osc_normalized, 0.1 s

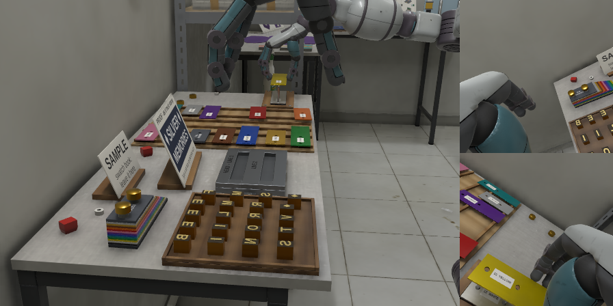R 636 -556 91, 4 2 -100, 100 4 4, 45, tips 21 25 154, 30 90 155, 6 90 155. L 580 469 291, 0 0 -100, -98 -20 0, 119, tips 22 14 152, 30 -130 154, 6 -130 154. Base. Camera 545 1114 415, 14 -93 -34, -99 -15 0

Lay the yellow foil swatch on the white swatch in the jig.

[0.000, 0.000, 0.000, 0.000, 0.000, 0.000, 0.49, 0.000, 0.000, 0.000, 0.000, 0.000, 0.000, 0.000, 0.000, 0.000, 0.000, 0.000, 0.000, 0.000, 0.000, 0.000, -1.00, 0.000, 0.000, 0.000, 0.000, 0.000, 0.000, 0.000, 0.000, 0.000, 0.000, 0.000, 0.000]
